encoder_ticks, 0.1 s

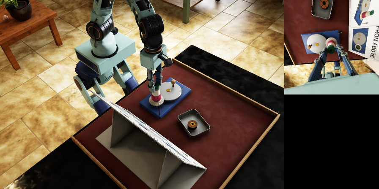R joints -18 19 -35 95 12 70 150, 497 -84 1075, 0 0 -100, 17 -98 0, 37. Torso joints 340. Base. Camera 1051 -625 1853, -52 44 -73, 70 71 -8
1845,2269,1645,3126,2186,2839,3750,37,340,0,0,2048

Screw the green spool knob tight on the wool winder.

1876,2263,1685,3125,2171,2838,3549,37,340,0,0,2048
